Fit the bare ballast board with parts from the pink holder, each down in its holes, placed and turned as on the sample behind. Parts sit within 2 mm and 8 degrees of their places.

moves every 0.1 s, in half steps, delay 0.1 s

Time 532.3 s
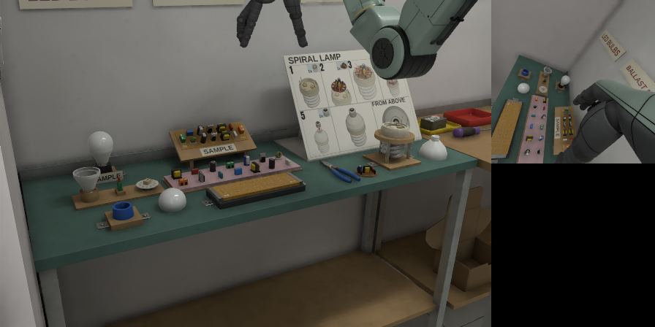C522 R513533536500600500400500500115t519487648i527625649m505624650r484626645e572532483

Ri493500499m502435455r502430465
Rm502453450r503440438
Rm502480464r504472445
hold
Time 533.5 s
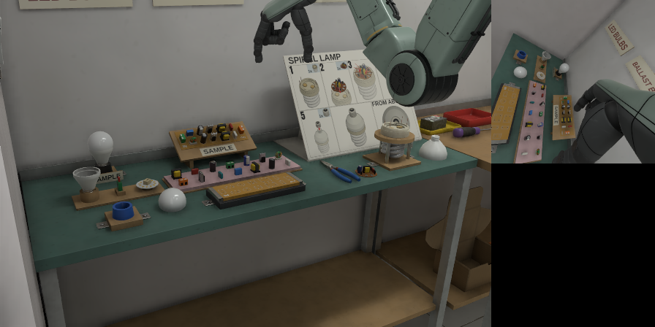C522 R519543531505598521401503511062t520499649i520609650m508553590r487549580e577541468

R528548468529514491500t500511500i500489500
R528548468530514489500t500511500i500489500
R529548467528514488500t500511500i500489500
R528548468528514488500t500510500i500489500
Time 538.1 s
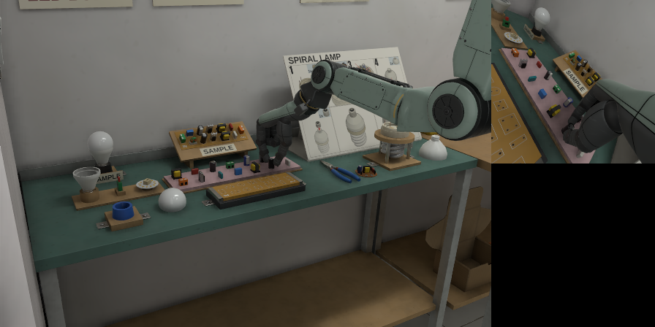C522 R514606534494600504421493561001t519541649i521571650m508552584r487549575e589549444

hold
R500492500m500500496r500501497
R500482500
R498464499m500500497r500501497
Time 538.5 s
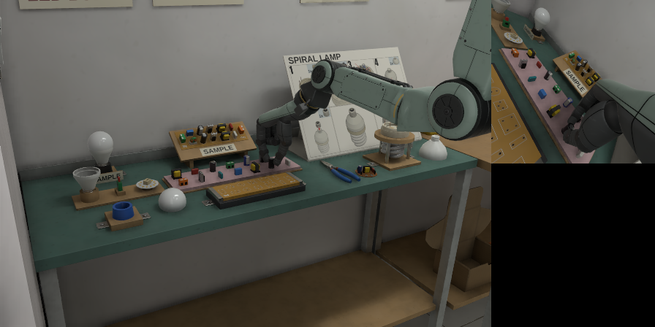C522 R514606534494600504421493561001t519541649i522571650m508552580r486550571e589549444

R496442495
R492448487500512500500m500501498r500501498
R488472479500532500500
R485490472498544499500
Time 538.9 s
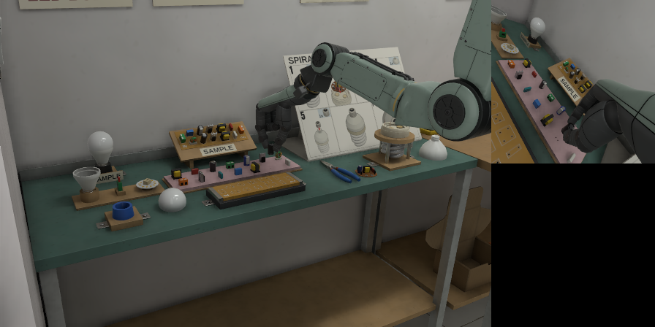C522 R513596533494600505423493564001t519541649i522571650m508552577r486551568e589549443

R482496470500546500500
R481500469500544500500
R479500468500544500500
R479500468500546500500
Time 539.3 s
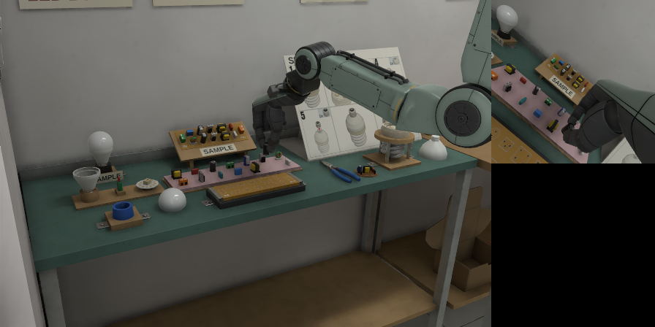C522 R509594527496600506449493586001t519541649i522571650m508553576r486551568e590550438

R480500466500548500500
R477500464500550500500
R477500464500552500500
R477500464500554500500t503511497i501491497m500501500r500501499
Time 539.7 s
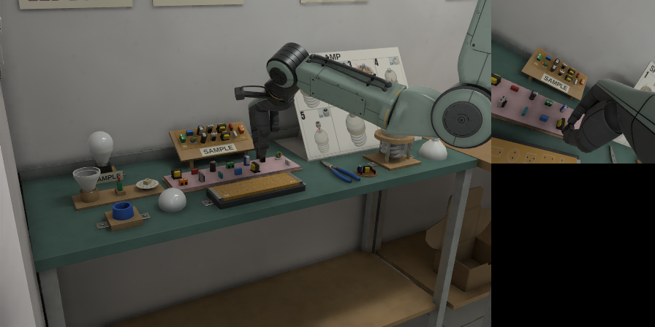C522 R505594519498600507484493598001t519541649i522571650m508553576r486551568e586549438

R477500464498552499500
R476500461497552500500
R477502464497554500500
R479502465498554499500
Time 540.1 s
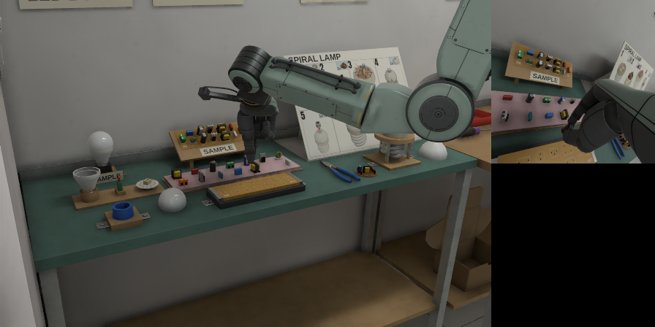C522 R500594511500600508525492597002t520541649i522571650m508554576r486552567e575547441

R479504468498550499500
R483508473498546499500
R488524479496530499500
R494540488496512499500
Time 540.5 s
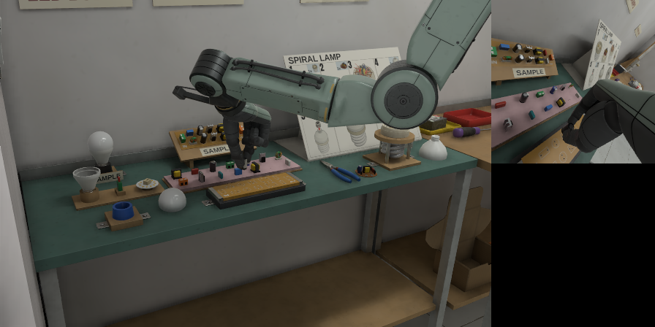C522 R496595503503600508560492580002t520541649i522571650m508554576r486552567e560542443

R499534494
R498512499
hold
R500500500
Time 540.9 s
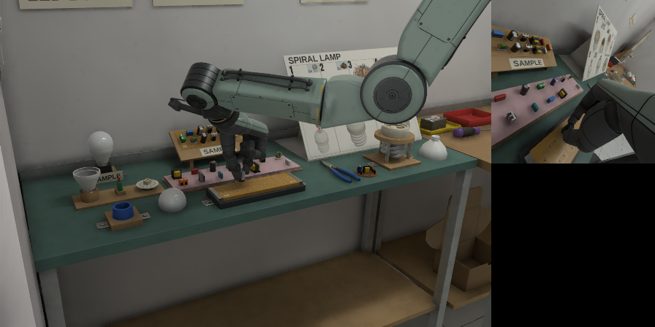C522 R495601502504600506564493577002t520541649i522571650m508554576r486552567e557541444

hold
R498500499500500497500
R497500498500500493500
R497502498
